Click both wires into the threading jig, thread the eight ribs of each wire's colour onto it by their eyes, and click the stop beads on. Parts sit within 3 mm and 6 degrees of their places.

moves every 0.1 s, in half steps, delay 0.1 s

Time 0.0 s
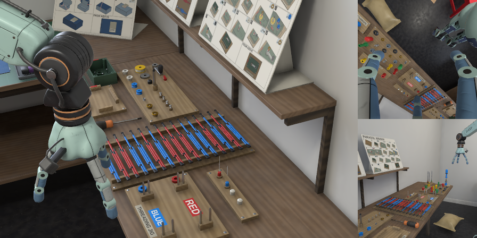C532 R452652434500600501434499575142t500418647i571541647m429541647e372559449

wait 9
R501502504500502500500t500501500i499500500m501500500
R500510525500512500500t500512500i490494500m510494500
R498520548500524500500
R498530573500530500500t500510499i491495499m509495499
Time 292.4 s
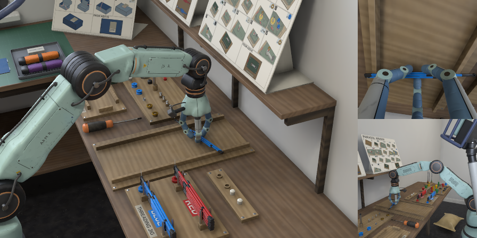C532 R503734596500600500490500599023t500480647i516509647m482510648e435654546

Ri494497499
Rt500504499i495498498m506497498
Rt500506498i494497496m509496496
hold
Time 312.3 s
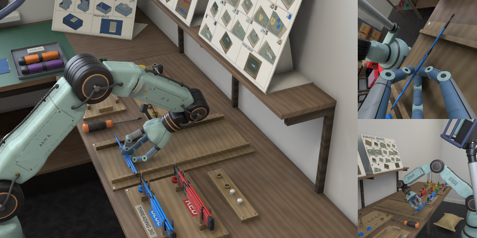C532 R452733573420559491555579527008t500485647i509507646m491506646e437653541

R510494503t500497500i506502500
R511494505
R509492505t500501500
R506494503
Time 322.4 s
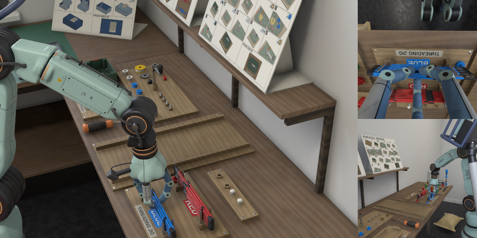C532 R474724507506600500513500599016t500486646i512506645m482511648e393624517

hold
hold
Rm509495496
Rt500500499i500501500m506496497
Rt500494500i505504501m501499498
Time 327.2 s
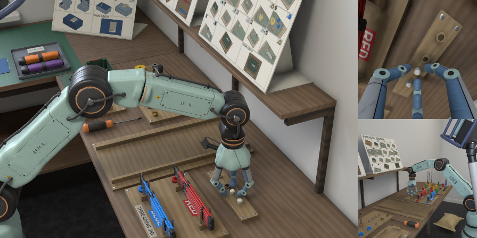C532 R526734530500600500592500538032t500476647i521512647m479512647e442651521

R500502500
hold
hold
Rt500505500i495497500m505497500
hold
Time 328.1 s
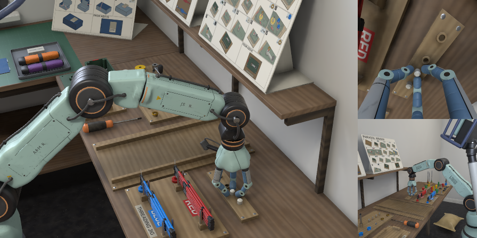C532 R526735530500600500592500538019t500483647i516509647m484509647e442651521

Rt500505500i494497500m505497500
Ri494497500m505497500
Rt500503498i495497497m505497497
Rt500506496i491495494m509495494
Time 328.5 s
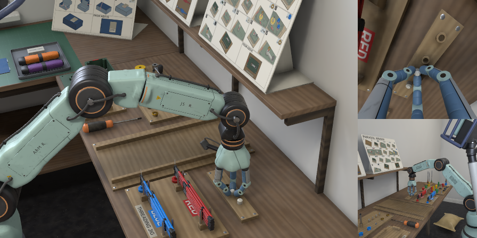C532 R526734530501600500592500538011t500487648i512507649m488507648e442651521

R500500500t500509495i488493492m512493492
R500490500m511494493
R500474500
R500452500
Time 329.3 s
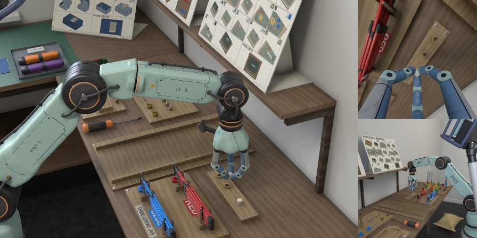C532 R524718530500600500591500542009t500487647i511506647m489506646e439648520

R406470511500480502500
R396490512500480502500
R394498514500480502500
R392500512500480502500
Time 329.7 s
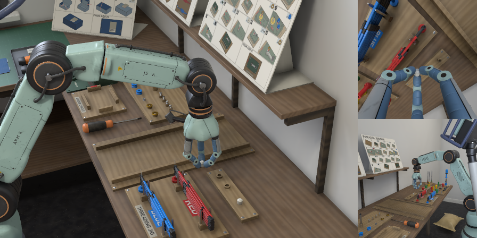C532 R503712532500600500583500556009t500487647i511506647m489506646e421635520

R392500514500480502500
R394498514500482502500
R396500512500480502500
R408504510500480502500
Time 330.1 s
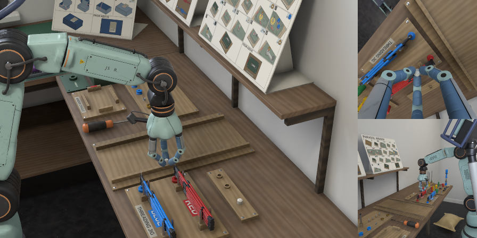C532 R480712535501600500574500567009t500487647i511506647m489506646e400626518

R422506509500480502500
R449510508500480502500
R472512503500482502500
R490510501
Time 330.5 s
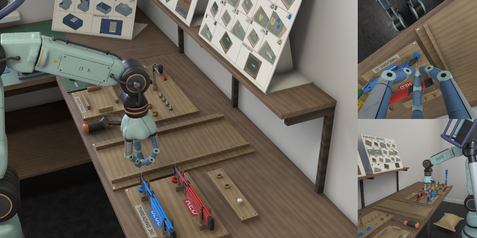C532 R465714537501600499563500578009t500487647i511506647m489506646e387623514

Ri489493493m510494494
hold
hold
R498504500t500514492i483490488m516491490
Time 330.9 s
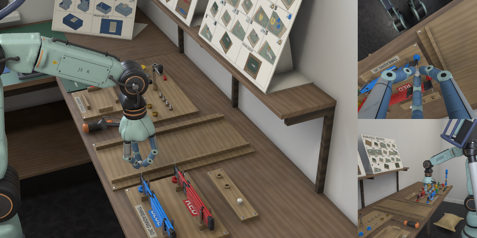C532 R464715537500600499561500579009t500487647i511506647m489506646e386622514

R498510498t500521488i475486482m524486483
R498512498500498500500t500521487i475485481m524486482
R498512500
R498512500t500520488m524486482
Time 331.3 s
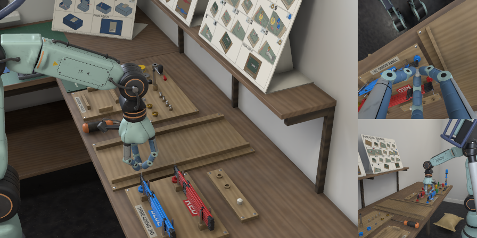C532 R464716536500600499561500580008t500488646i510506646m490506646e386623514

R500510500
R500510498
R500510498
R500508500
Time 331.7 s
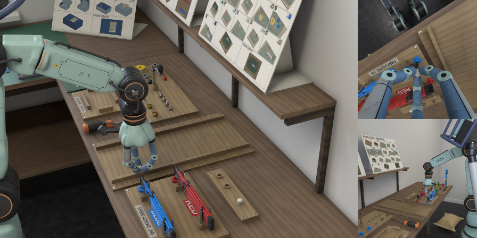C532 R464719536500600499560500580007t500489646i510506646m490505646e387623514

R500512500
R500514500
R500516500
hold
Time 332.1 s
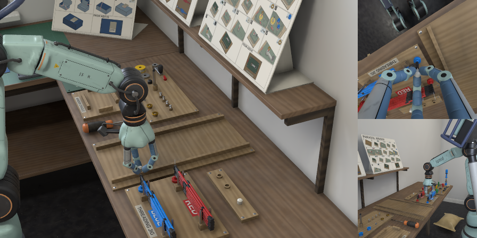C532 R464719536501600500560500580007t500489646i510506646m490505645e387623514

hold
Rm524488484
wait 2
R498506500
R500504500
R500500500
R500496500
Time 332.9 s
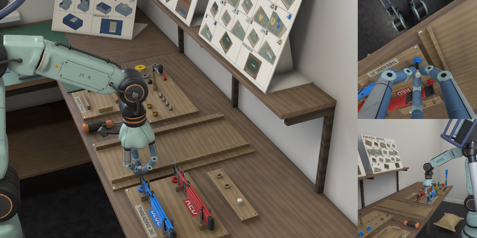C532 R464720536500600500560500580007t500489645i510506646m490505645e387623515

hold
Ri475483480m524488483
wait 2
Rt500510495i486491492m513494493
R500496500t500501500i499500500m501500500
Rt500498500i502501500m498501500
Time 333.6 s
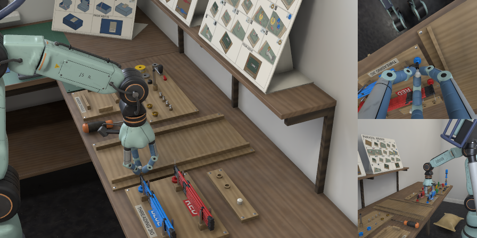C532 R464719536500600499560500580007t500489646i511506646m490505646e387623514

Rt500496499i503502499m497502499
Rt500493499i506503499m494503499
Rt500493500i506503499m494504500
Rt500496501i504502500m496503501
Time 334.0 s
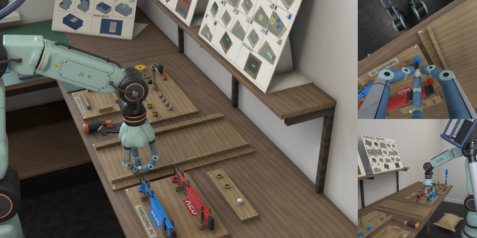C532 R464719536500600499560500580016t500484645i514509646m486507645e387623514

hold
hold
hold
R500488500
R500468500
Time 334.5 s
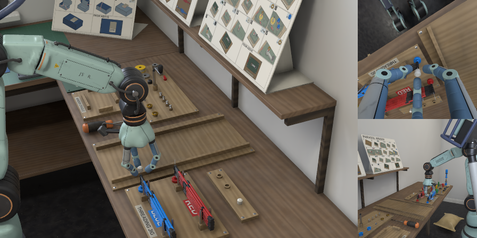C532 R464719536500600499560500580025t500480646i518511646m482510646e387623514

R514454498
R541450491
R570462484
R587484478
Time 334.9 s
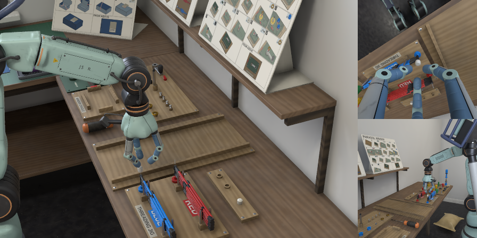C532 R468710535500600500560500580025t500480646i518511646m482510646e387623515

R597498477
R599500475
R597500475
R599502475
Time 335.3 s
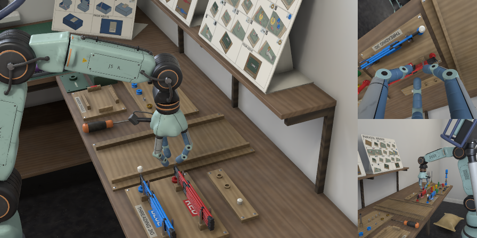C532 R488708531499600500560500580025t500480646i518511646m482510646e404627518

R597502477
R599502477
R597510477
R589528478
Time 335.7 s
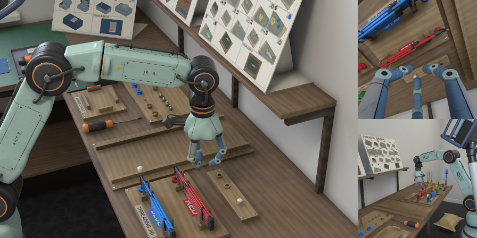C532 R510708525499600500560501580025t500480646i518511646m482510646e424636518

R577544481
R560560487
R541560491
R527546493
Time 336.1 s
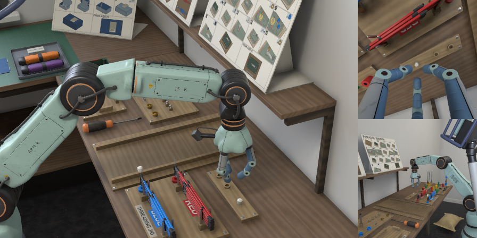C532 R526716521499600500560501580025t500480646i518511646m482510646e440649517

R517526496
hold
R502502500
hold
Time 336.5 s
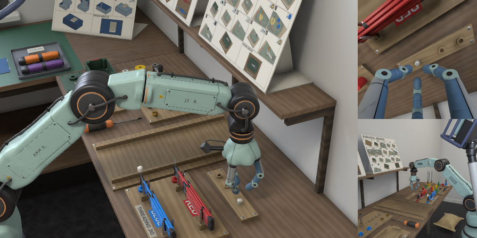C532 R530723520500600500560500580025t500480646i518511646m482510646e444653517

R500500500
R500510500
R500530500
R498544500
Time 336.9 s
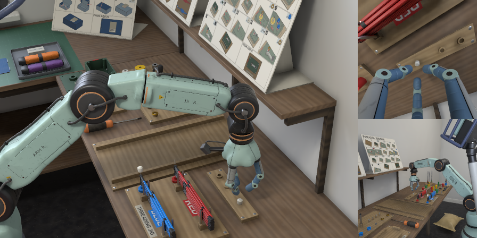C532 R531725520500600500560500580025t500480646i518511646m482510646e444653517

R500544500
R500536500
R500526500
R500514500
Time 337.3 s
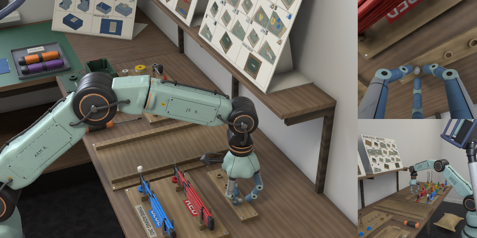C532 R530734520500600500560500580025t500480646i518511646m482510646e445654517

hold
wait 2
Rt500504500i497498500m504498500
hold
Rt500504500i496498500m504498500
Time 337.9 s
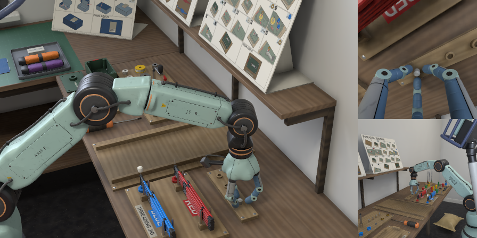C532 R530735520500600500560500580024t500481646i517511646m483510647e446654517

Rt500504500i496498500m504498500
Rt500504500i496498500m504498500
Rt500504500i496497500m504497500
Rt500505500i496497500m504497500
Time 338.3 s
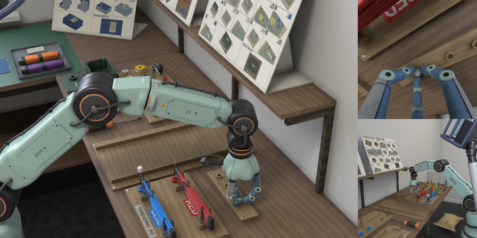C532 R530735520500600500560500580013t500486646i513508646m488507647e446654517

Rt500502499i498498498m503498498
Rt500505497i493496496m507496495
Rt500508495i489494493m511494493
R500496500
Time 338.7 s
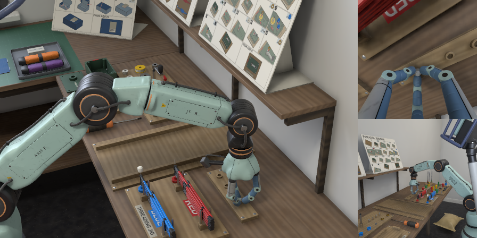C532 R530735520500600500560500580010t500488646i512507646m489506646e446654517

R500484500
R500464500
R500442500
R491424505
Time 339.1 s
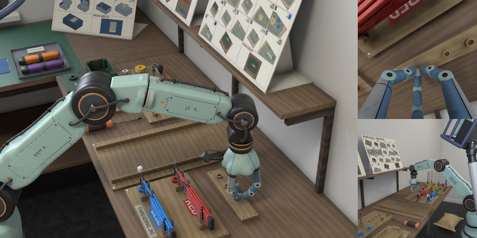C532 R530729520500600500560500580009t500488646i511507646m489506646e445654517

R474412515
R452426531
R429456544
R414484553
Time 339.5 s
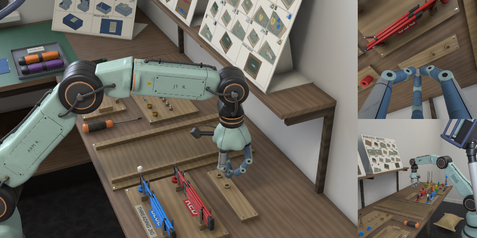C532 R523713525501600500560500580009t500488646i511507646m489506646e438647518

R407494558
R409498558
R409500556
R416502551
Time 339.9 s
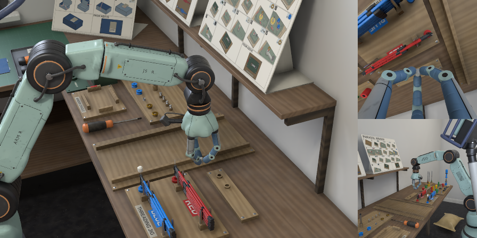C532 R503712537501600499560500580009t500488646i511507646m489506646e421635521

R424506546
R446510534
R467512520
R485510510
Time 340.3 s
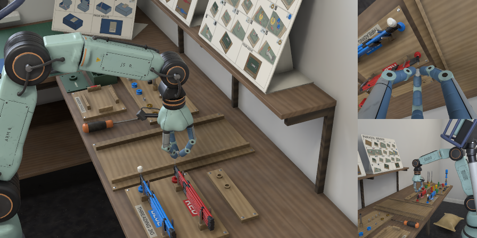C532 R489713545501600499560500580009t500488646i511507646m489506646e409629521

hold
R498502502
R500500500
hold
hold
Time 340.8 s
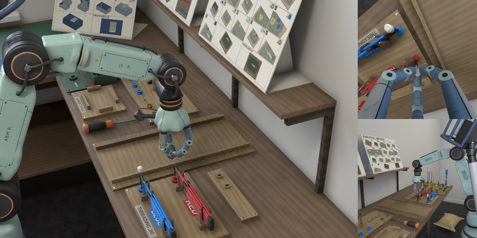C532 R487714547500600499560500580009t500488646i511507646m489506646e408628521

R498506496t500509495i488492493m513493493
R499512494t500516491i480488486m521489486
R500512496t500519488i476486482m525486482
R500512500
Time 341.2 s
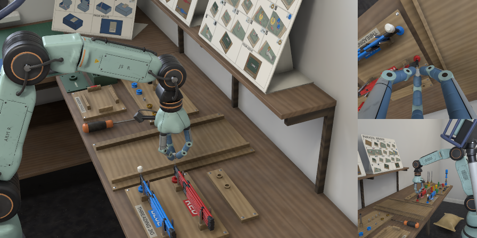C532 R487716546500600499560500580008t500489646i511507646m490506646e408628521

R498512500
R498510498t500518489
R500510498
R500510498
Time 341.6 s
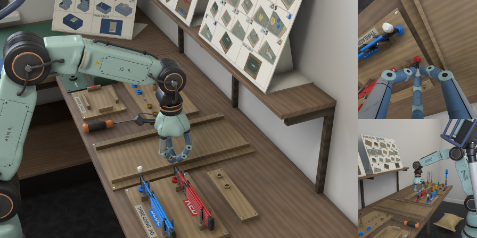C532 R487718546500600499560500580007t500489645i511507645m490506646e408629521

R500510498
R500514500
R500516500
R500518500
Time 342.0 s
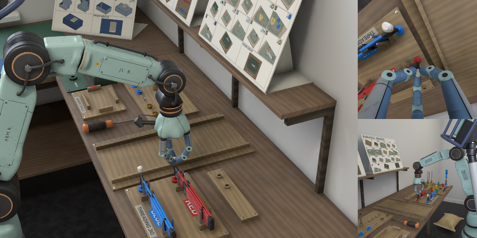C532 R487719545501600500560500580007t500489645i511507645m490506646e408629521

hold
hold
R500510500
R500504500
R500500500
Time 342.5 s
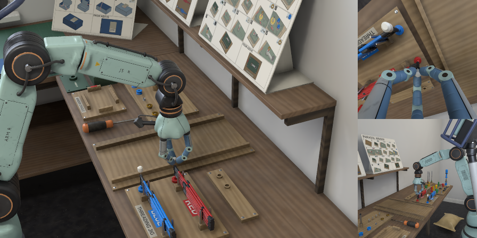C532 R487719545501600500560500580007t500489645i510507645m490506646e408629521

R500496500
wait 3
Rt500509495i487492492m513493492
Rt500501500i499500500m501500500
Rt500498500i502501500m498501500
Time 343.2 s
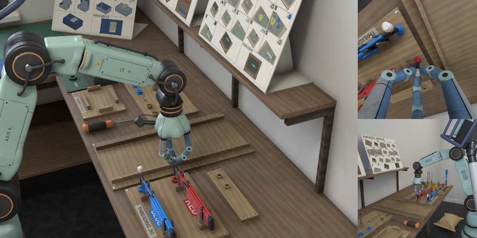C532 R487719545500600499560500580008t500489645i511507645m490506646e408629521

R500498500t500496500i503502500m497502500
Rt500489500i509505500m490506500
Rt500487500i511506500m489507500
Rt500491501i508504501
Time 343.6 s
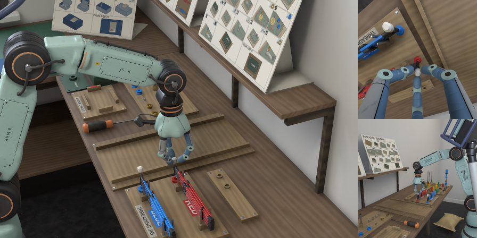C532 R487718545500600499560500580023t500480646i517511646m483509646e408629521

Rm496502501
hold
Rt500499500
hold
Rm500500499
R500488502
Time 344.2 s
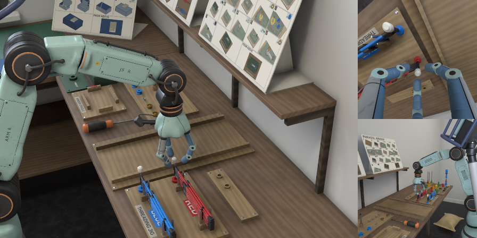C532 R487718545500600499560500580037t500473646i523514647m477513647e408629521

R500470502
R500448496
R502426486
R506424462
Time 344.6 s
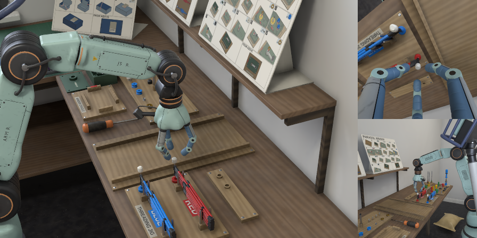C532 R487712545500600499560500580037t500473646i523514647m477513646e407628520

R512442427
R517462403
R516476397
R515484407
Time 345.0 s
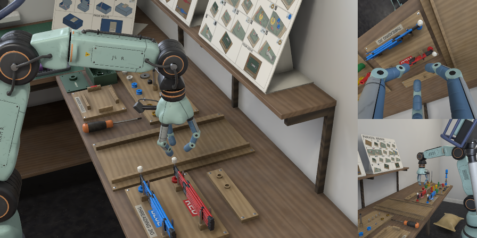C532 R490698529500600500560500580037t500473646i523514647m477513646e404627518

R513488425
R508494451
R502498478
hold
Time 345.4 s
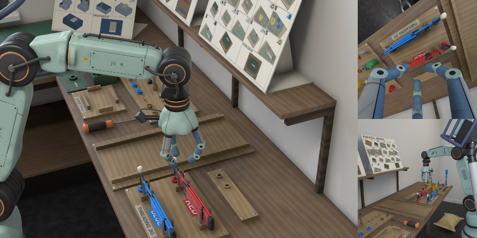C532 R492696515500600500560500580037t500473646i523514647m477513646e405627517

hold
hold
hold
hold
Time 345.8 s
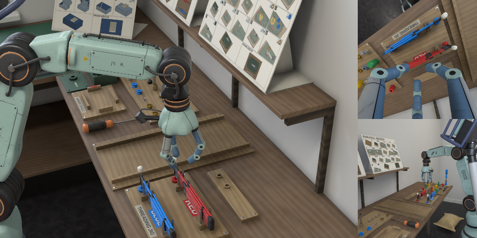C532 R492696515500600500560500580037t500473646i523514647m477513646e405627517

hold
hold
hold
hold
